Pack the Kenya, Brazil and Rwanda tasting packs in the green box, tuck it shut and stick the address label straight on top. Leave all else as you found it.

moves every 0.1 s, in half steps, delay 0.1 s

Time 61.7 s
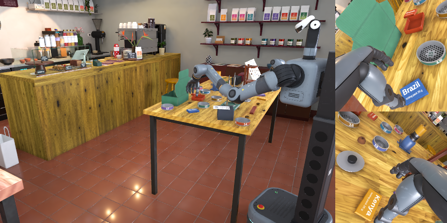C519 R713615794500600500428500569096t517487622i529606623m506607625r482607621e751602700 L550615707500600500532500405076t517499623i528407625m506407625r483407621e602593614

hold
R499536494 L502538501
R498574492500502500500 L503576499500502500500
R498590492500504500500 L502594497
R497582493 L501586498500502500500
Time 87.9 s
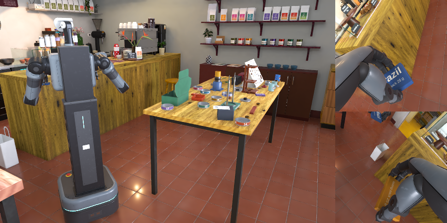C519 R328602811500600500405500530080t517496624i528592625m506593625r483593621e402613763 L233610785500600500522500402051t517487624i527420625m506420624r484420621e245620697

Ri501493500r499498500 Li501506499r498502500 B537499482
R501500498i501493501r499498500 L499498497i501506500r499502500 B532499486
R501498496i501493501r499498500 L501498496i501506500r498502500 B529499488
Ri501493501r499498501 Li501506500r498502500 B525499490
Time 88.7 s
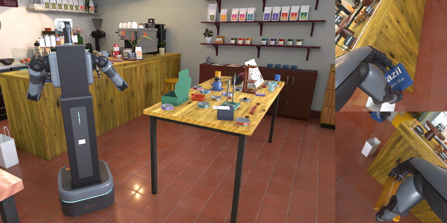C519 R327602831500600500407500537080t517496624i528592625m506593625r483593621e399613777 L231610812500600500515500401051t517487624i527420625m506420624r484420621e237620722

Ri501493501r499498500 Li501506500r498501500 B503500496
Ri501492501r499498500 Li501506500r498501500 B506500491
Ri501492501r499498500 Li501507500r498501500 B513499482
Ri501492500r499498500 Li501507499r498501500 B521499474
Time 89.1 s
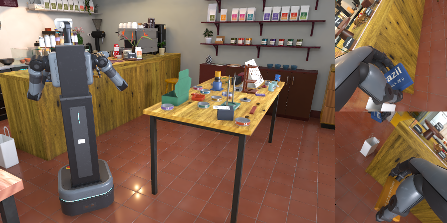C519 R330601832500600500408500539080t517496624i528592625m506593625r483593621e399613778 L232609816500600501512501401051t517487624i527420625m506420624r484420621e236620728

Rt500512502i501493500r499498500 L502502508i501507499r498501500 B529499468
R501502506i501493500r499498500 Li501506499r498501500 B536499464
Ri501493501r499498500 Li501506500r498501500 B542498455
Ri501493501r499498500 Li501506500r498501500 B548498447
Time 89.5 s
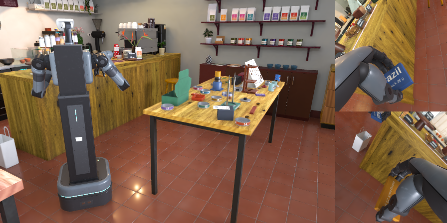C519 R342602847500600500414500552080t517496624i528592625m506593625r483593621e403613783 L243609845500600500498500400051t517487624i527420625m506420624r484420621e234620752

R503502502i501493501r499498500 Li501506500r498501500 B553497441
Ri501493500r499498500 L503500502i501507499r498501500 B558497435
Ri501493500r499498500 Li501507499r498501500 B562496428
Ri501493500r499498500 Li501506499r498501500 B566495424
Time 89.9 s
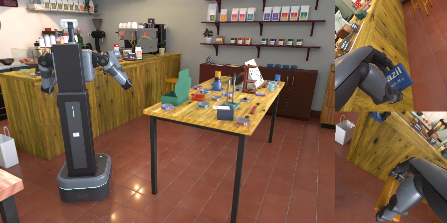C519 R363602865500600500427500568080t517496624i528592625m506593625r483593621e409613789 L266609883500600500478500403051t517487624i527420625m506420624r484420621e238620792

Ri501493501r499498501 Li501506500r498501500 B568495421
Ri501493501r499498501 L504500501i501506500r498501500 B569495421
Ri501493501r499498500 Li501506500r498501500 B571494420
Ri501492500r499499500 Li501507500r498501500 B571494418
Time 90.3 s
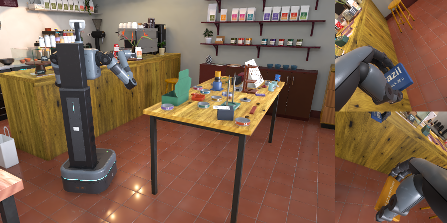C519 R389602879500600500443500582080t517496624i528592625m506593625r483593622e418613795 L298609917500600500457500410051t517487624i527420625m506420624r484420621e253620840

R503500499i501492500r499499500 Li501507500r498501500 B571494420
Ri501493500r499498500 Li501507499r498501500 B569494423
Ri501493501r499498500 Li501506499r498501500 B568495424
Ri501493501r499498500 Li501506499r498501500 B565495428
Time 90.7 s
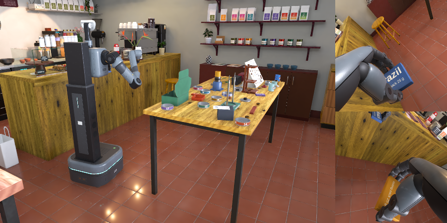C519 R420602887500600500465500594080t516496624i528592625m506593625r483593621e428613798 L342610946500600500436500423051t517487624i527420625m506420624r484420621e279620882

Ri501493501r499498500 Li501506500r498501500 B561495432
Ri501493501r499498500 Li501506500r498501500 B556496436
Ri501493500r499498500 Li501507500r498501500 B552496444
Ri501493500r499498500 L497498498i501507499r498501500 B546497451
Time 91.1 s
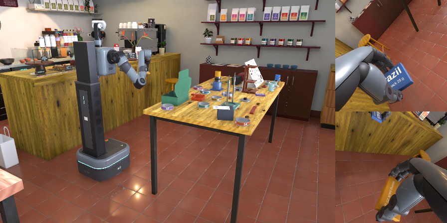C519 R448602887500600500485500599080t516496624i528592625m506593625r483593621e438613799 L383610962500600500422500437051t517487624i527420625m506420624r484420621e309620912

Ri501493500r499498500 Li501507499r498501500 B540498459
Ri501493501r499498500 L497498498i501506499r498501500 B533498468
R496498499i501493501r499498500 L495496497i501506500r498501500 B527499474
Ri501493501r499498500 Li501506500r498501500 B519499483
